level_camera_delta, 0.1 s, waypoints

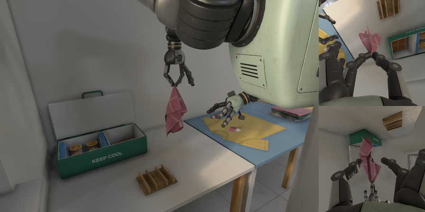R 241 332 793, -90 44 -2, 1 -2 -100, 44, tips 0 -32 145, 23 103 129, 0 30 147, -23 102 129. L 64 179 807, -1 100 -1, -100 -1 -8, 0, tips 0 9 146, 23 -78 145, 0 -6 148, -23 -77 145. Base. Camera 573, -1 34 94, 100 3 0

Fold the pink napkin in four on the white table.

R490475525500484502501t500500500i500500499m500500500r500500500 L502504504500436500500t500482491m500529483r500500500 B500500500
